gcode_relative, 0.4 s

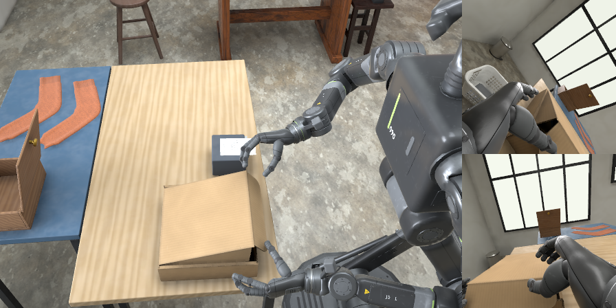R 388 -102 191, 47 67 -58, 88 -32 34, 46, tips 15 17 124, 21 78 125, 4 78 125, -12 78 121, -28 80 109. L 418 139 108, 66 -75 -1, -74 -65 16, 96, tips 15 12 123, 21 -106 124, 4 -107 125, -13 -107 122, -28 -105 102. Base. Camera 509 689 1088, -4 -69 -73, -100 7 0

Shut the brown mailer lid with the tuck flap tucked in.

T1 G91 G1 X1.0 Y22.8 Z-2.7 A-13.5 B0.1 C3.1 S46.3
T2 G91 G1 X0.4 Y0.5 Z0.1
